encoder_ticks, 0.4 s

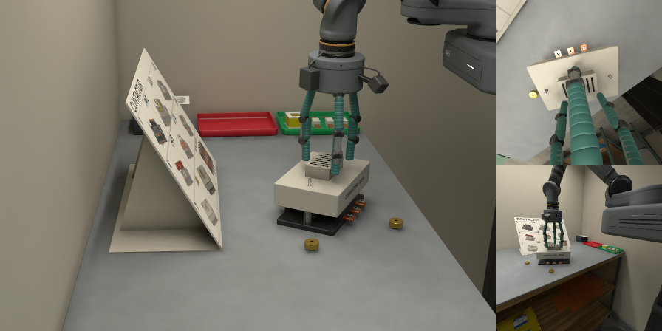R joints 9 -54 39 118 -7 27 39, 452 208 960, 0 0 -100, -1 -100 0, 82. Torso joints 877. Base. Camera 722 1446 1427, -9 -93 -36, -100 9 1
2156,1431,2492,3386,1965,2357,2489,82,877,0,0,2048

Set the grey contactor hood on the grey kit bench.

2158,1429,2505,3387,1972,2339,2491,82,877,0,0,2048
